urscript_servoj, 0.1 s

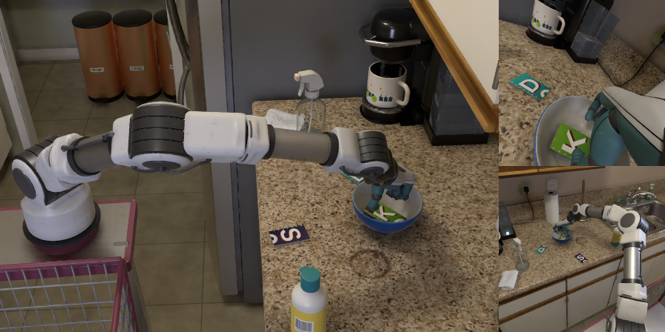R joints -46 -55 -127 74 -15 41 -40, 168 -824 52, 6 4 -100, 57 -82 0, 32, tips 16 15 109, 16 79 109, 6 44 64, -10 42 56. Camera -834 -478 951, 79 -4 -61, -7 -100 -3
servoj([-0.7981, -0.9527, -2.2207, 1.2999, -0.2638, 0.7230, -0.6988])
rq_move(171)
set_thumb([0.016, 0.015, 0.109])
set_index([0.016, 0.079, 0.109])
set_middle([0.006, 0.044, 0.064])
set_ring([-0.010, 0.042, 0.056])

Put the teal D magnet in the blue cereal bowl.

servoj([-0.8353, -0.8895, -2.2254, 1.3120, -0.2363, 0.7450, -0.6445])
rq_move(170)
set_thumb([0.016, 0.014, 0.108])
set_index([0.016, 0.080, 0.110])
set_middle([0.006, 0.045, 0.069])
set_ring([-0.010, 0.040, 0.063])
